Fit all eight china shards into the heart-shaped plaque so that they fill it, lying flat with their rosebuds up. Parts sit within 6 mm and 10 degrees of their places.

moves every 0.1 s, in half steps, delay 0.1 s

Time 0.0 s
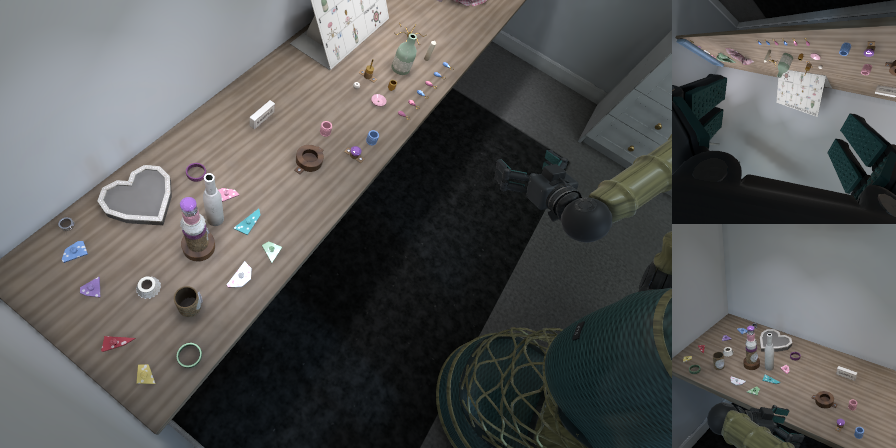C561 R642689399488545588403515479112e749632407

hold
R500496500
R500484500e500486500
R500470500e500470500
R501458497e500460500
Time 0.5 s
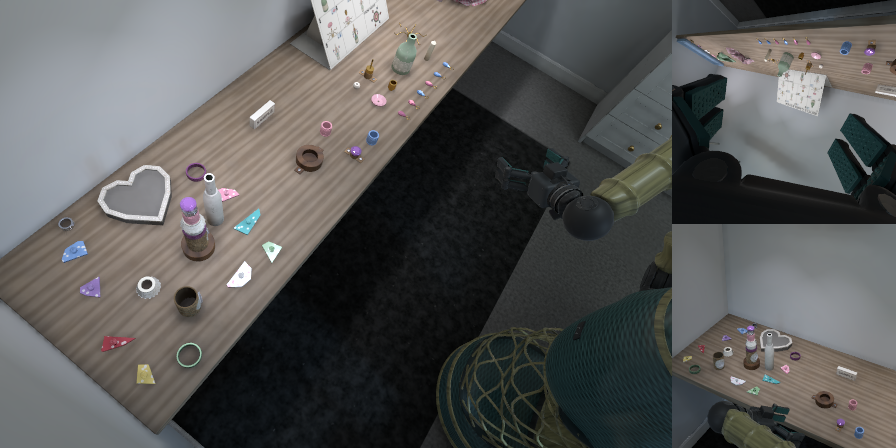C561 R641686399488545588404515479112e749631406

R501450497e504458498
R500452500e502458499
R500456500e500458500
R500460500e500458500
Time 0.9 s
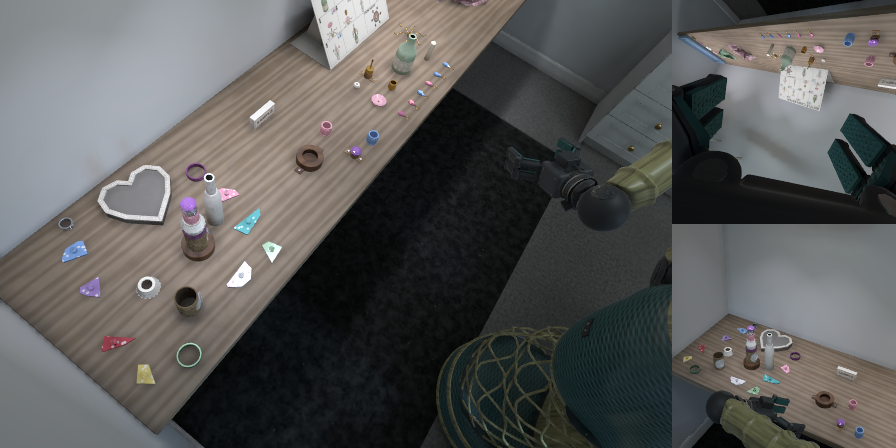C561 R642676399488545588404515479112e750622406

R500460500e500458500
R499458498e500458500
R499460498e500458500
R500458500e500458500
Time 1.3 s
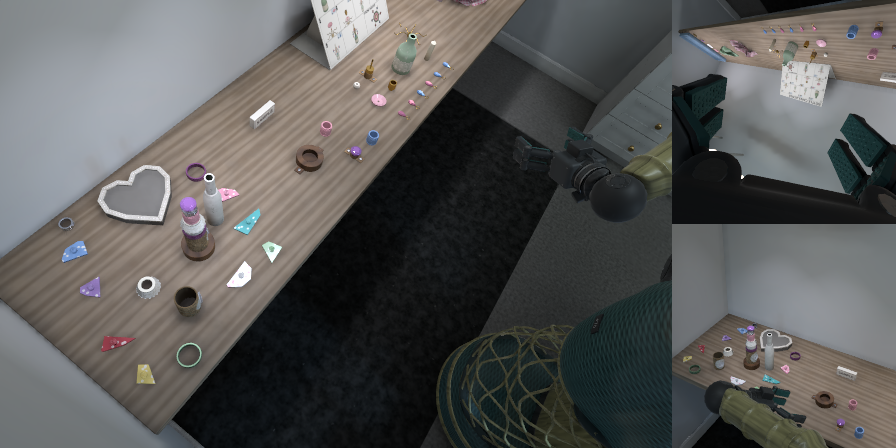C561 R642667399488545588404515479112e750613406

R500458500e500458500
R500460500e500458500
R499466498e496460502
R499478498e495468503
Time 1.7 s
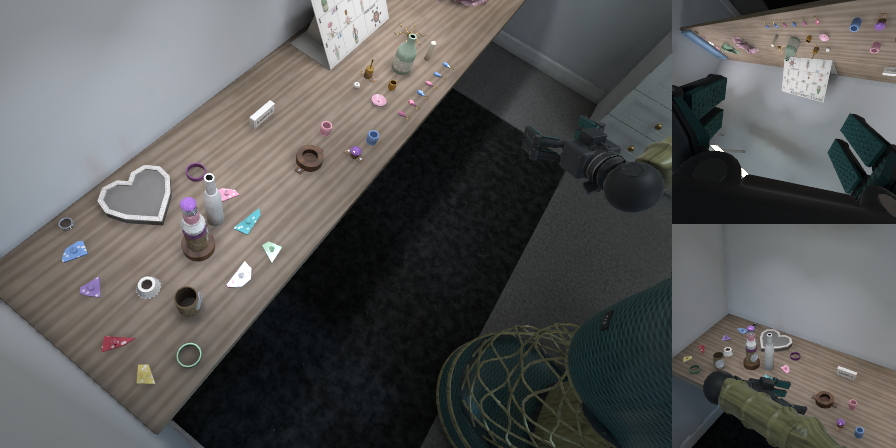C561 R642658399488545588403515479112e750604406

hold
hold
hold
hold
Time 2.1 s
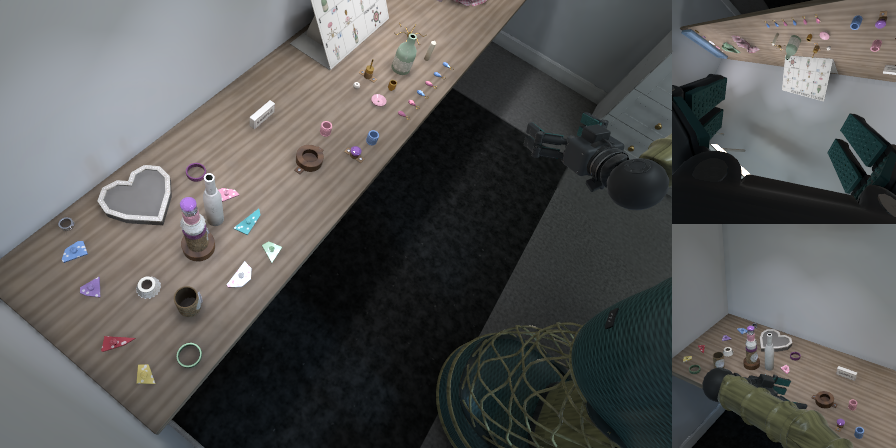C561 R641656399488545588403515479112e749600407

hold
B501500501
B505500503
B512500508
B520500514
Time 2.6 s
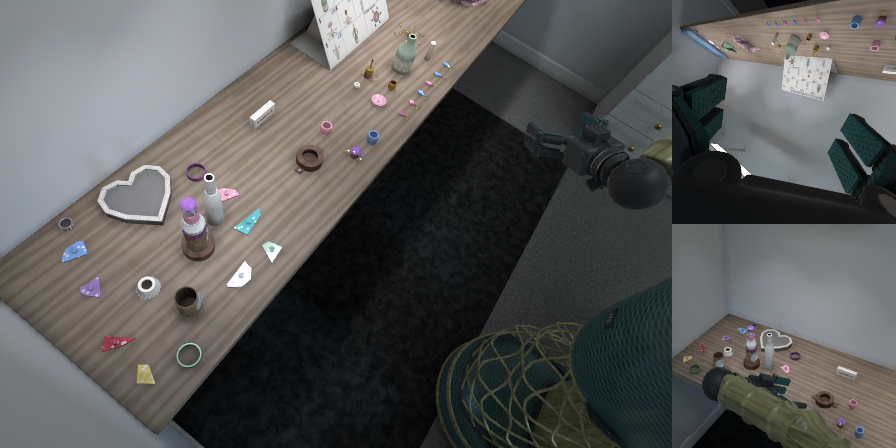C561 R641656399487545588404515478112e748600407

B527500519
B534501524
B541501529
B547501532
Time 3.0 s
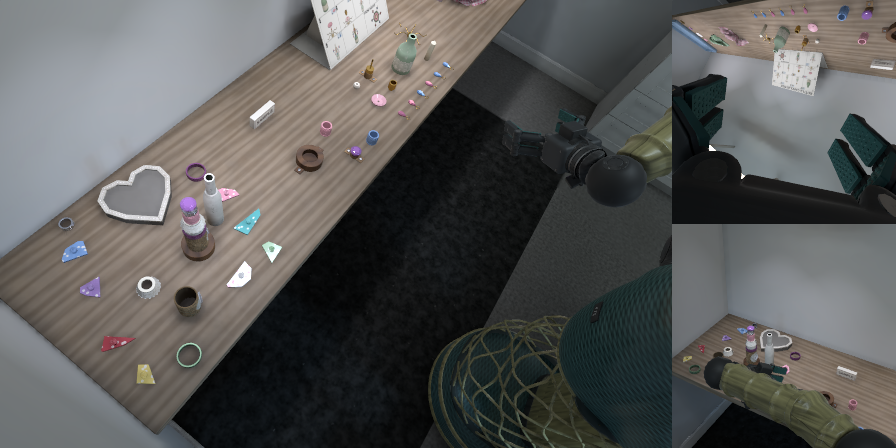C561 R626656398482545588405515473112e732600413

R496500500 B552502536
B557502541
B562503542
B566503545
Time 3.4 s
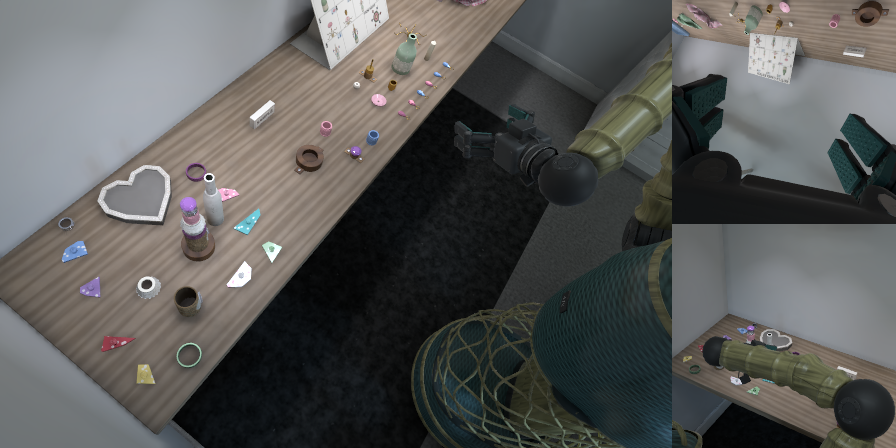C561 R596656395473545585408515463112e700600421

R497502499 B568503546
B570503547
B571503548
B571503549
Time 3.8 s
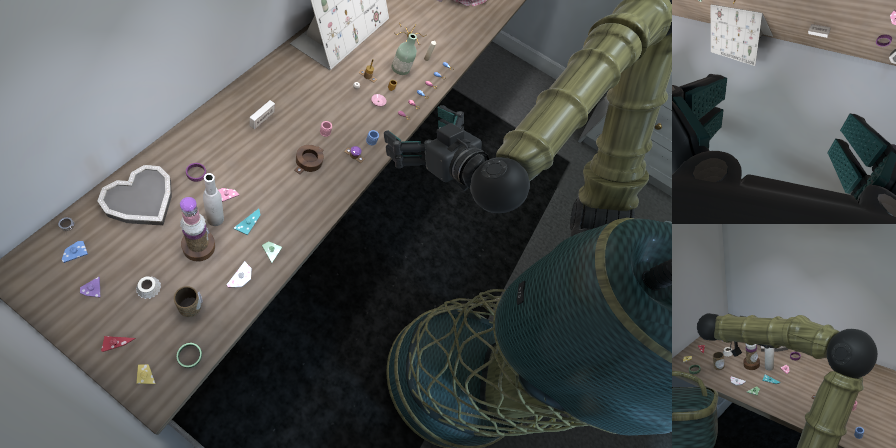C561 R558656386461545580415515450112e657600427

B571503549
B569503547
B566503546
B564503544
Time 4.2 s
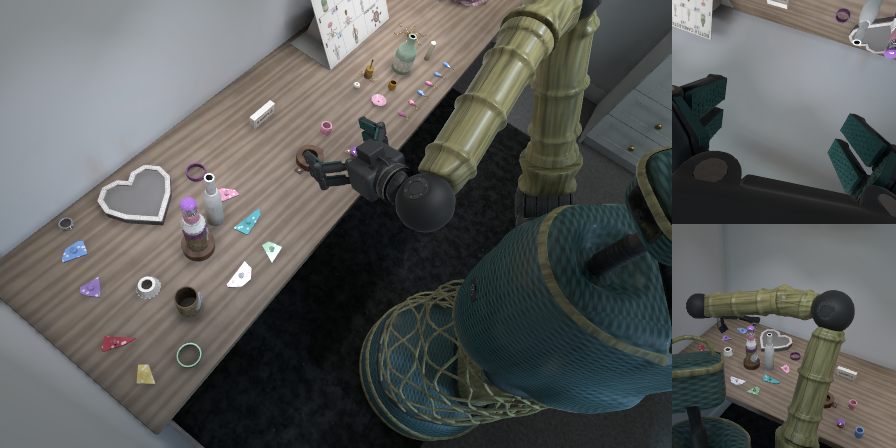C561 R520656371450545574423515438112e613600426

B560503541
B555502537
B550502533
B544502530
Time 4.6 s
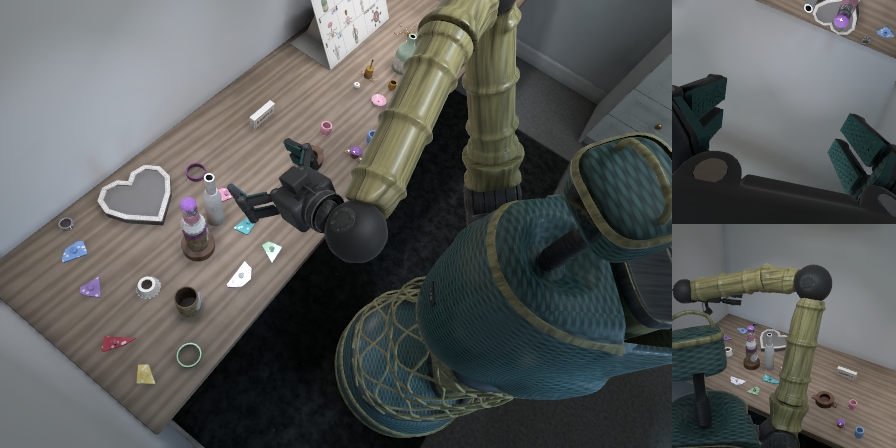C561 R489656354441545567432515429112e575600420

B538502525
B531501520
B524501515
R504496505 B516501510
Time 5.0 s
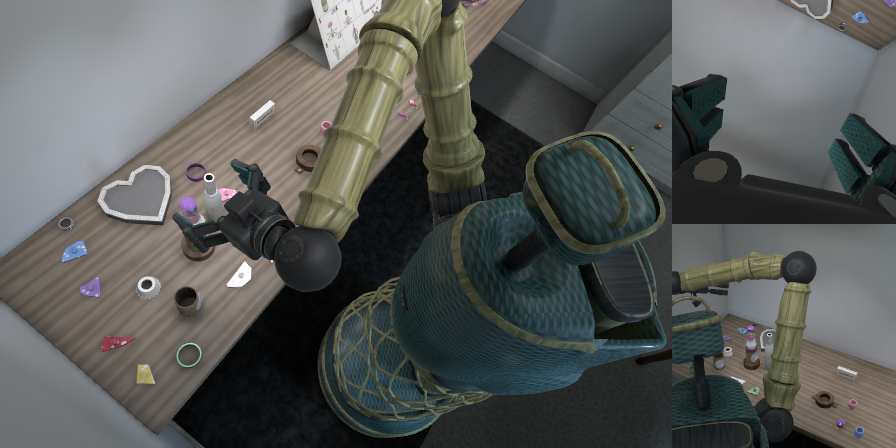C561 R471656341435545562438516423112e551600414

R504498503 B509501505
hold
hold
hold
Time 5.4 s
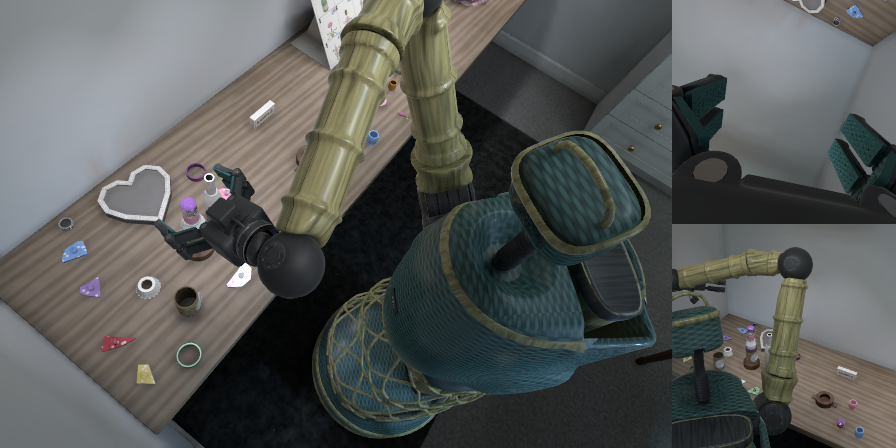C561 R467656339434545561439515422112e545600413

hold
hold
hold
hold
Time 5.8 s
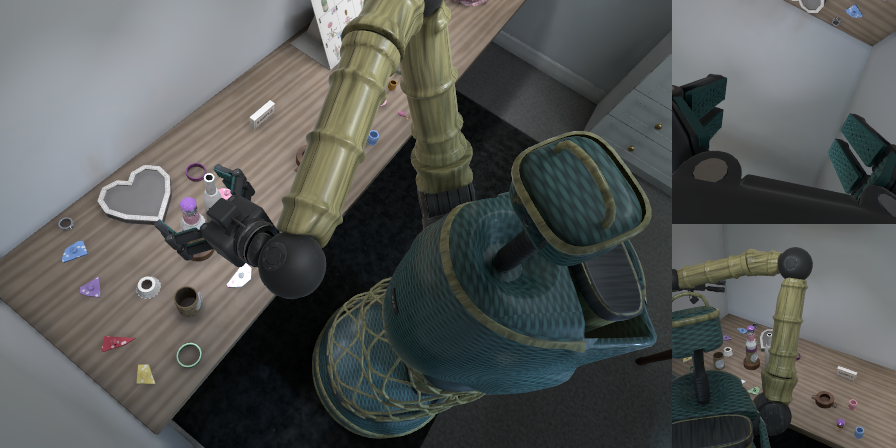C561 R467656338434545560439515422112e545600412

R504520503500500500490 B500500500
R505542506501498497479
R505560511506486490500
R505568511513472480469
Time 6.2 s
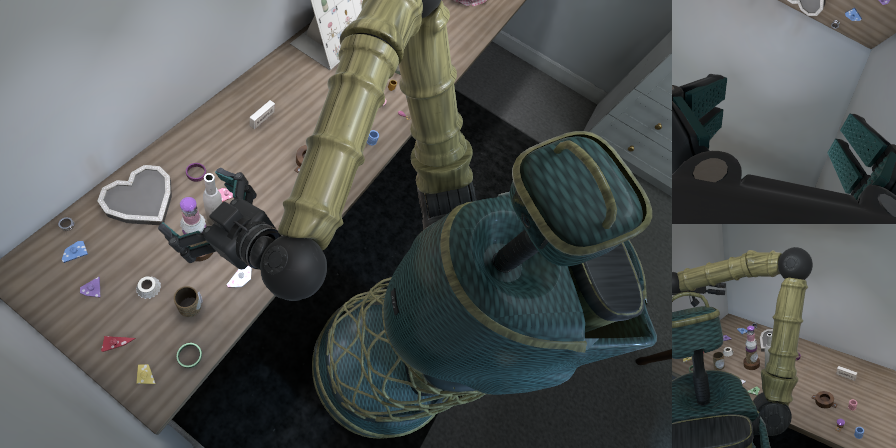C561 R467661339434545560440516422112e544600413

R506564513518462473500
R506554508521456470461
R505548506523452469500
R505546506525450470490
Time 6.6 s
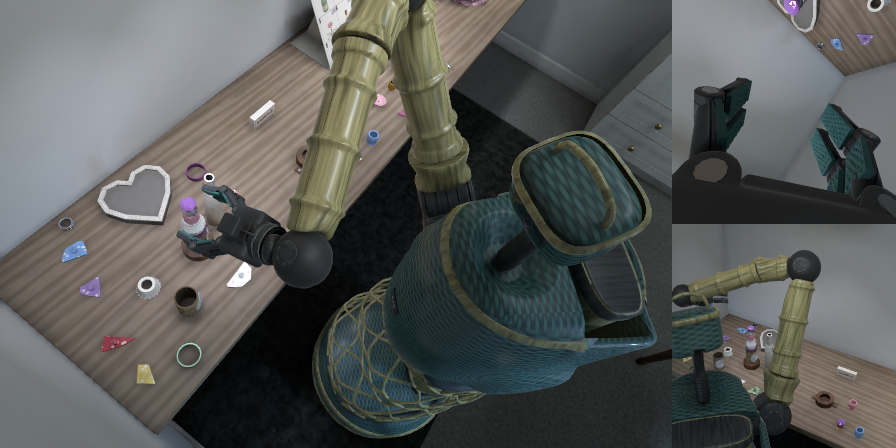C561 R469674341428550548467536413070e540605422

R504546507526450472500
R505544506525450474490e487536564
R505544506526450476500
R505546506527448478489
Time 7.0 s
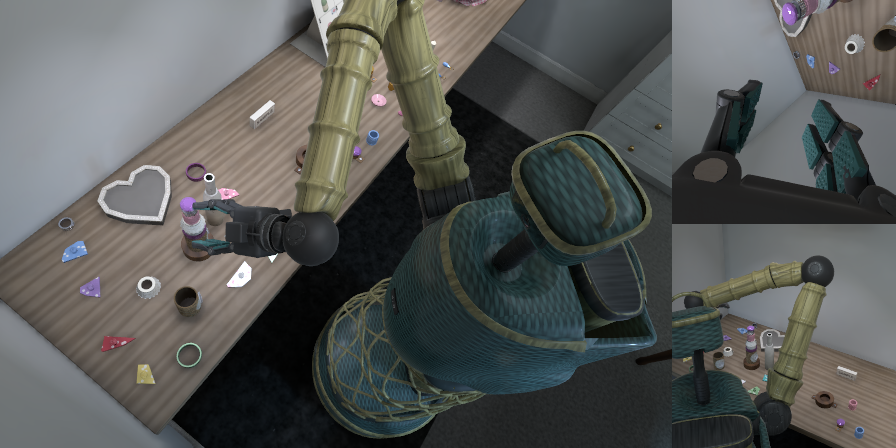C561 R470684342424558531509556418051e538611436

R505544506527448478500
R505544506528448480494
R505544506529446481500
R505544506528446484500
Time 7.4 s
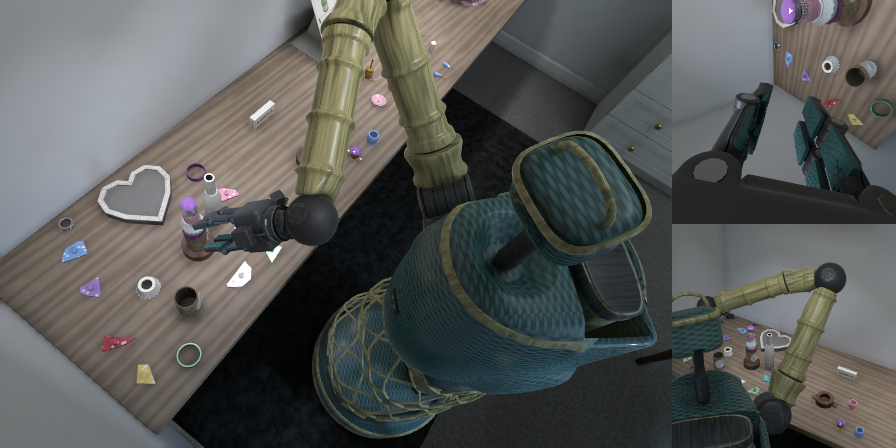C561 R471694344425565514547567443034e536619447

R505542506529446486500
R505542506530446488500
R507544505528446489500e496544546
R507544505528444489500e495544545
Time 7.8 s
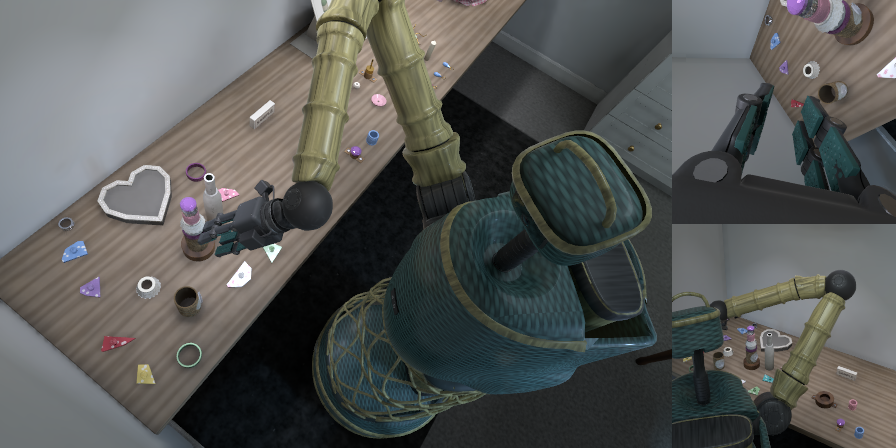C561 R472704346430571500570569483034e536627458

R505542506529444490500e498540541
R505542506528444493500e498536537
R506542504526444494500
R507542505526444494500
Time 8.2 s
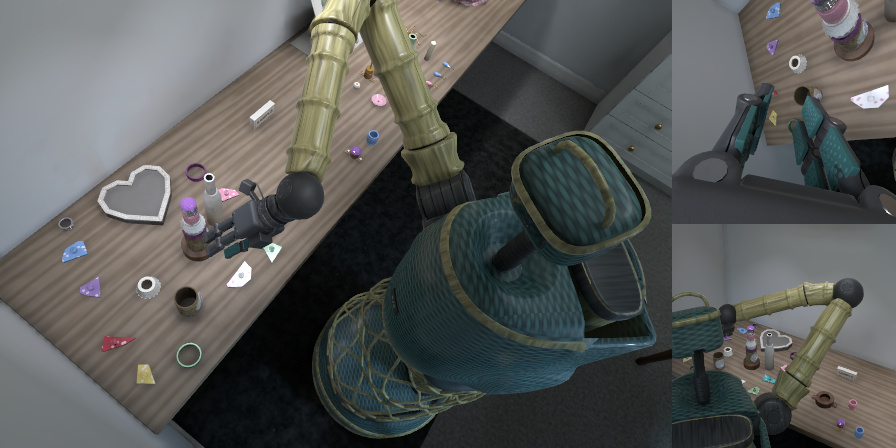C561 R473713347437577488572564528034e535636466

R505544506527442496500
R504540505525442497500
R505542506525442497500
R505542506524442499500
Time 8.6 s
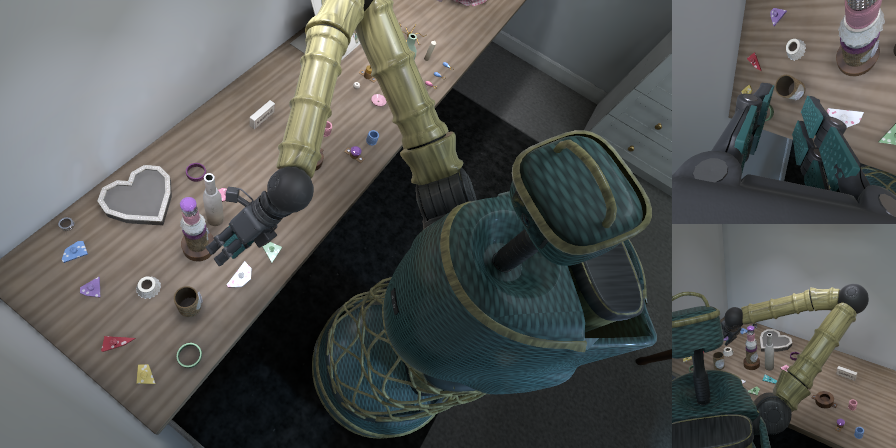C561 R474723348447582479553552567034e534642472

R507540505522442500500e494534519
R507542505522442500500e490532516
R505542506523442502500e490528512
R504540505521440503500
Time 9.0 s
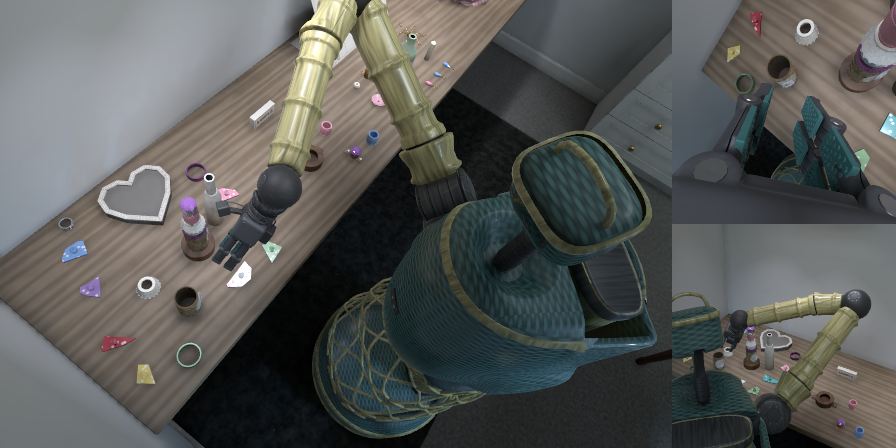C561 R475732350457586473517537591034e533649476

R507540505521440503500
R505540506521440503500
R504542505520440504500
R504542505518440505500
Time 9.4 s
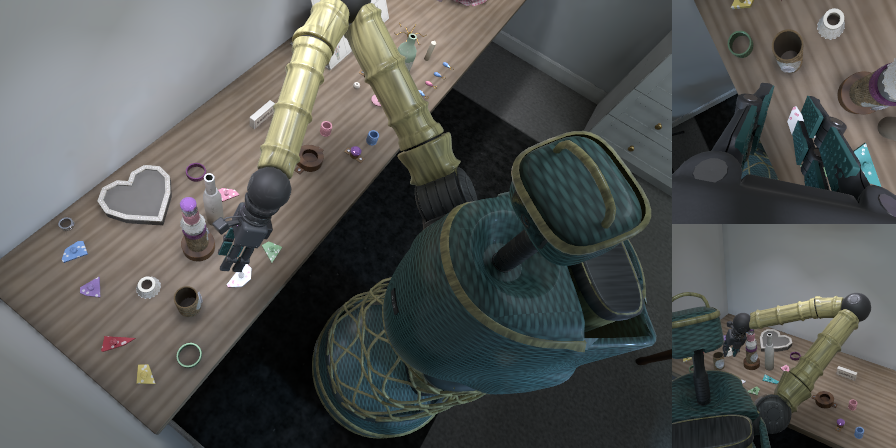C561 R476741351468590471474521594034e530654477

R507540505517440503500
R505540506518440505500
R505544506516442506500
R505546506513448505500
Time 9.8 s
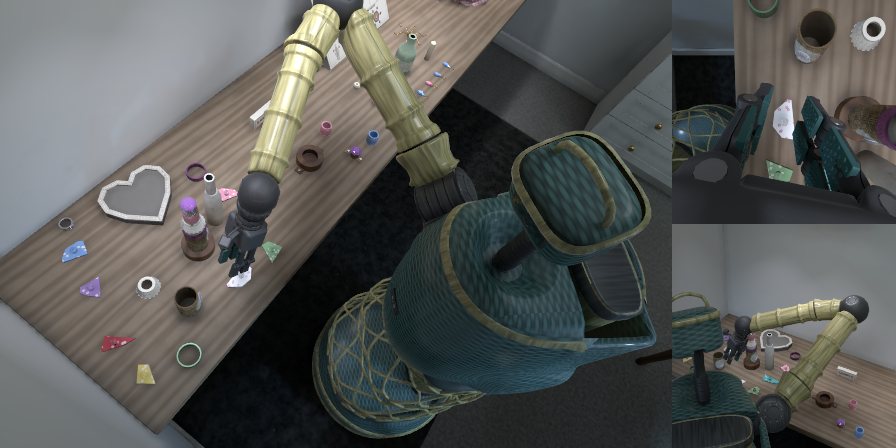C561 R477750353478593471434508575034e526659477

R506548508511460504500
R506548508508472503500
R504538505504484500500
R503524501
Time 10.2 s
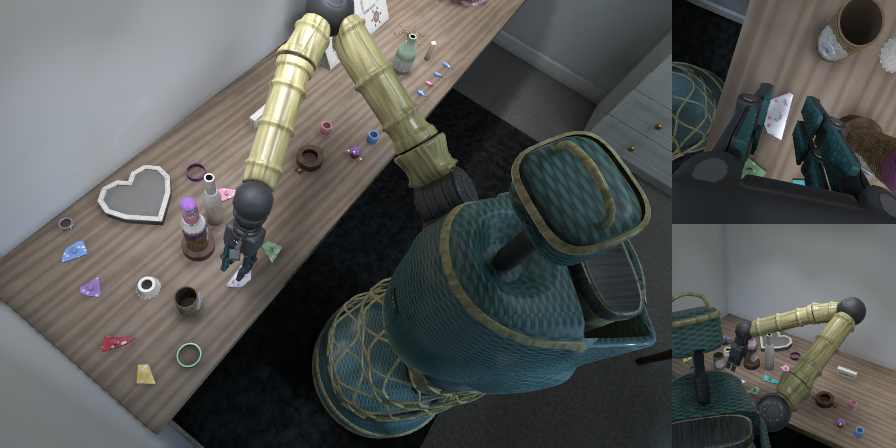C561 R478761354484595473414500551034e522663476

hold
R499502498
hold
hold
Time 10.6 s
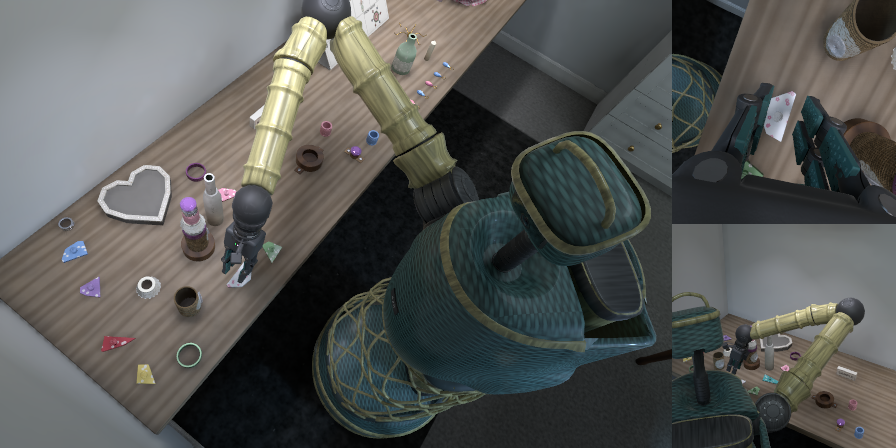C561 R479764354485595473413500549034e521665476

R500522500
R500546500
R498554501e479526494
R499550503e483524497
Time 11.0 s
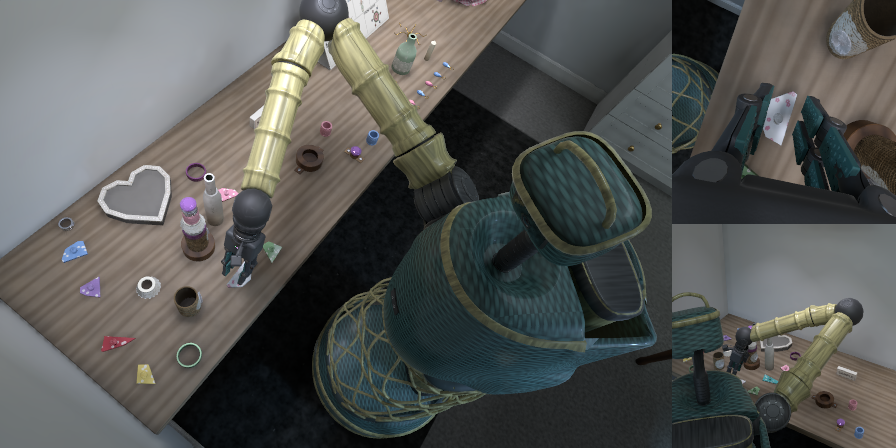C561 R478769354485595474413500549034e519666475

R501538502e486522498
R502524499501500502493e489512496
R501514497
R499506498
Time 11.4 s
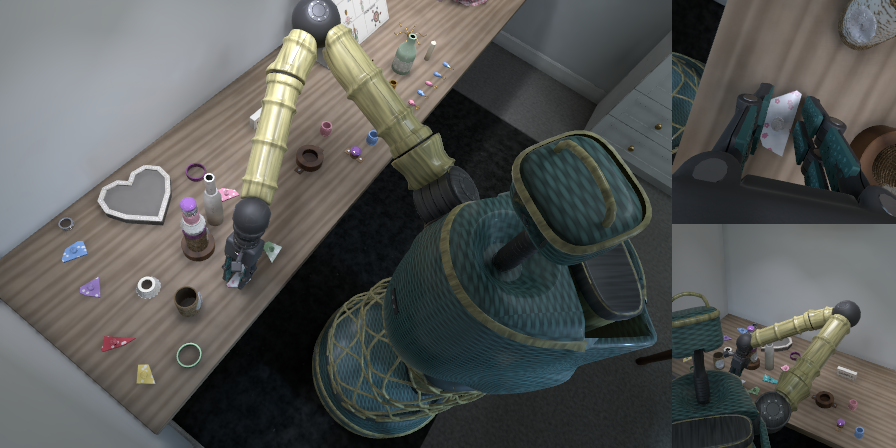C561 R478778355485595474413500549034e516671474

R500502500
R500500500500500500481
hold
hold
